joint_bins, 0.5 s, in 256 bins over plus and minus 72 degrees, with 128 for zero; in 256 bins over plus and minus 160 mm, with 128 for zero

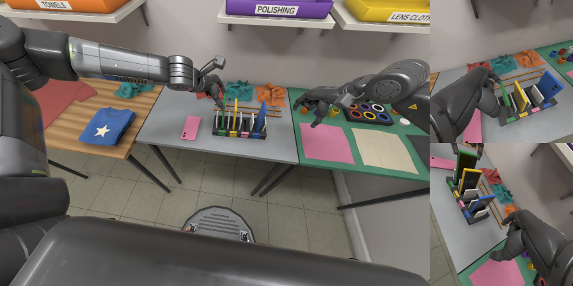R joints 78 65 -68 110 -100 62 -169, 491 -254 171, 0 0 -100, 83 55 0, 50, tips 15 2 125, 15 91 126, 7 44 74, -10 41 66, -21 39 60. L joints 113 36 -118 108 58 -38 105, 535 42 175, 1 -49 -87, -100 -3 0, 43, tips 15 -7 125, 15 -85 125, 6 -45 63, -11 -43 56, -22 -42 51. Torso joints 260. Base. Head 8 54. Camera 98 9 555, 52 8 -85, 14 -99 -1

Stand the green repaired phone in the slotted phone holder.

128 128 128 128 128 128 128 134 128 128 128 128 128 128 128 128 128 128 128 128 128 128 128 127 128 128 128 126 128 129 75 128 128 128 128 128 128 128 128 128 128 128 128 128 128 128 128 128 128 128 128 128
